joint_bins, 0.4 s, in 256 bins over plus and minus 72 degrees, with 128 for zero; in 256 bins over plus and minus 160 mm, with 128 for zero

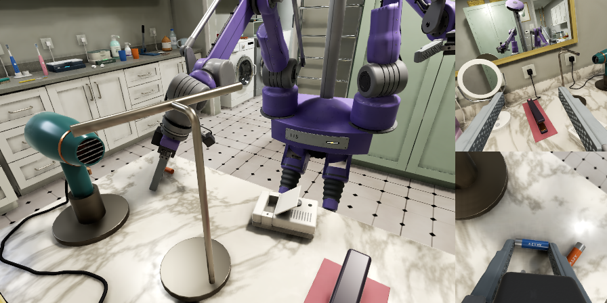R joints 1 32 114 -24 70 68, 576 -284 839, 20 -39 -90, -89 -45 0, 50. L joints 33 -16 112 95 54 76, 445 251 1134, 93 -37 -7, -38 -92 -14, 80. Torso joints 268. Camera 974 143 1205, -77 -43 -47, -47 88 -4

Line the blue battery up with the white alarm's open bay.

127 127 126 128 128 129 118 128 128 128 128 128 128 255 128
